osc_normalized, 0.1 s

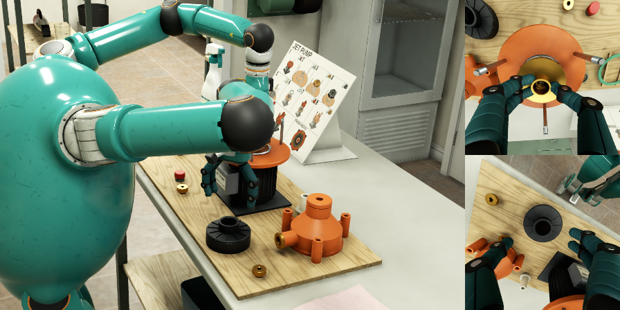R 315 -219 137, 0 0 -100, -52 85 0, 89, tips 0 -56 146, 12 50 147, -12 50 147. L 460 -41 205, 0 1 -100, 15 99 1, 22, tips 0 19 144, 12 -20 146, -12 -20 146. Base. Camera -228 -1359 813, 39 82 -42, 91 -42 4

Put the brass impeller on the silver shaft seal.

[0.000, 0.000, 0.000, 0.000, 0.000, 0.000, -0.18, 0.000, 0.016, 0.000, 0.000, 0.000, 0.000, 0.000, 0.000, 0.000, 0.001, 0.001, -0.013, 0.000, 0.000, 0.000, 0.89, 0.000, 0.000, 0.000, 0.000, 0.000, 0.000, 0.000, 0.000, 0.000, 0.000, 0.000, 0.000]
